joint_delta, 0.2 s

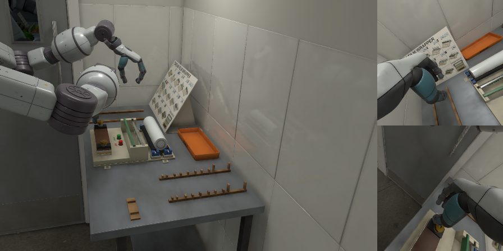R joints 83 4 -86 84 83 -56 -29, 545 329 896, 0 0 -100, -23 97 0, 33, tips 25 31 154, 34 84 155, 9 84 155. L joints 47 51 -14 102 47 -81 19, 731 445 1034, -1 -1 -100, -100 -2 1, 41, tips 21 -27 153, 33 -88 154, 9 -89 154. Torso joints 518. Base. Camera 523 -1140 1476, 28 88 -39, 96 -28 5

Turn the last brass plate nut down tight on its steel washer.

R501487513454529486443497t495503499i500500500m500500500 L501499499500499499501499t500500500i500500500m500500500 B500500500
